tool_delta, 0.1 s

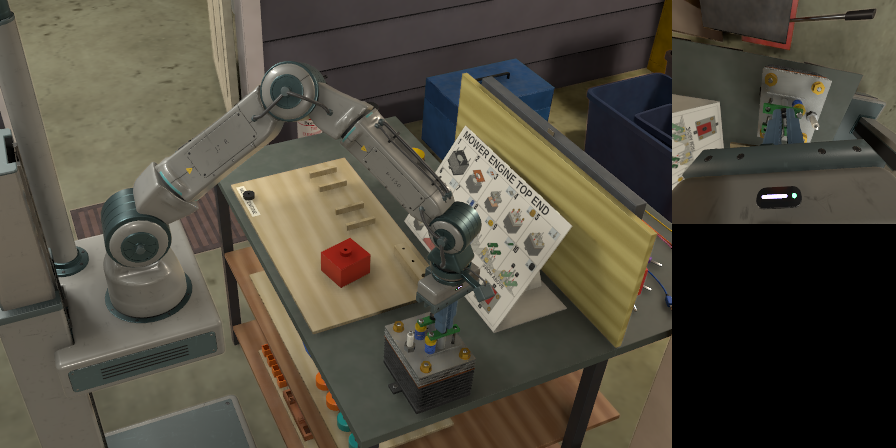R 198 1047 1025, 0 100 0, -79 0 -62, 7. Base. Camera 1926, 0 62 78, 100 0 0

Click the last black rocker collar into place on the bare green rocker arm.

R500500515500500500502
